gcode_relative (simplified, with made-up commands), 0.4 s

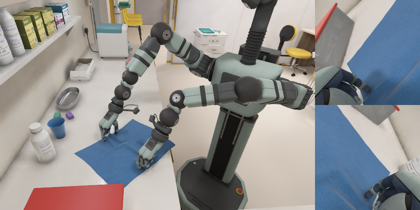R 585 -335 12, 0 0 -100, 100 -1 0, 31, tips 12 9 104, 12 69 105, 5 36 63, -8 34 55. L 585 -118 12, -1 -1 -100, -100 8 1, 32, tips 13 -9 105, 12 -70 105, 6 -37 62, -8 -34 55. Camera 942 208 610, -65 -52 -56, -64 76 4

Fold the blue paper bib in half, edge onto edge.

T1 G91 G1 X3.8 Y-0.9 Z0.1 A0.0 B0.0 C0.0 S23.0
T1 M100 (thumb) 0.8 1.6 0.0
T1 M100 (index) 0.8 -3.0 -0.1
T2 G91 G1 X3.1 Y-0.4 Z0.2 A0.0 B0.0 C0.0 S23.4
T2 M100 (thumb) -0.9 -3.1 0.1
T2 M100 (index) -0.1 1.9 0.1
